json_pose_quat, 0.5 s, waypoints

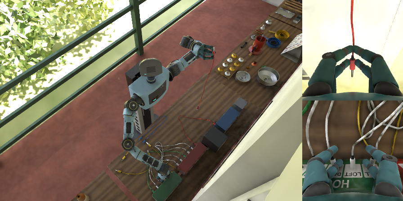R 524 -373 845, 0 0 -100, 0 100 0, 61, tips 18 -40 133, 19 37 134, -19 33 133, -19 -32 133. L 344 284 1560, 100 0 9, 0 100 0, 0, tips 19 5 129, 19 -5 131, -19 -12 131, -19 12 131. Base. Camera 779 -662 2594, -40 35 -85, 71 70 -5
{"right": {"position": [0.524, -0.373, 0.845], "rotation": [0.002, -0.001, -1.000, 0.001], "gripper": 0.061, "thumb": [0.018, -0.040, 0.133], "index": [0.019, 0.037, 0.134], "middle": [-0.019, 0.033, 0.133], "ring": [-0.019, -0.032, 0.133]}, "left": {"position": [0.344, 0.284, 1.560], "rotation": [0.740, -0.002, 0.673, -0.001], "gripper": 0.000, "thumb": [0.019, 0.005, 0.129], "index": [0.019, -0.005, 0.131], "middle": [-0.019, -0.012, 0.131], "ring": [-0.019, 0.012, 0.131]}, "base": [0.000, 0.000, 0.000]}

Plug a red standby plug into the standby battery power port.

{"right": {"position": [0.474, -0.375, 0.903], "rotation": [-0.007, 0.032, -0.999, 0.000], "gripper": 0.092, "thumb": [0.019, -0.054, 0.130], "index": [0.019, 0.053, 0.130], "middle": [-0.019, 0.059, 0.129], "ring": [-0.019, -0.060, 0.129]}, "left": {"position": [0.378, 0.330, 1.462], "rotation": [0.603, -0.002, 0.797, -0.002], "thumb": [0.019, -0.013, 0.119], "index": [0.019, 0.024, 0.110], "middle": [-0.019, 0.019, 0.112], "ring": [-0.019, -0.020, 0.112]}, "base": [0.000, 0.000, -0.001]}
